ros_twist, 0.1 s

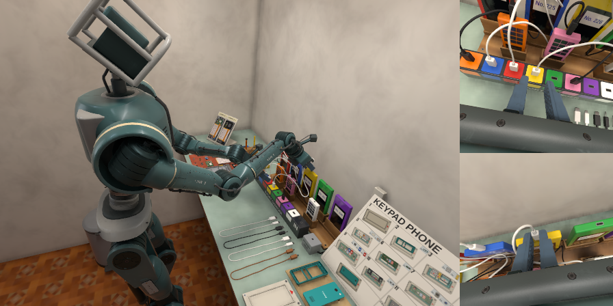R 713 -49 1013, 70 1 -71, 0 -100 -1, 11. L 557 40 928, 71 0 -70, 1 -100 1, 26. Base. Camera 93 -766 1584, 29 81 -51, 95 -32 3

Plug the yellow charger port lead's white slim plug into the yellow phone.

right_twist: {linear: {x: -0.002, y: 0.000, z: -0.025}, angular: {x: 0.00, y: 0.05, z: -0.03}}
right_gripper: {position: 0.000}
left_twist: {linear: {x: 0.000, y: 0.000, z: 0.000}, angular: {x: 0.00, y: 0.00, z: 0.00}}
left_gripper: {position: 0.026}
cmd_vel: {linear: {x: 0.000, y: 0.000}, angular: {z: 0.00}}
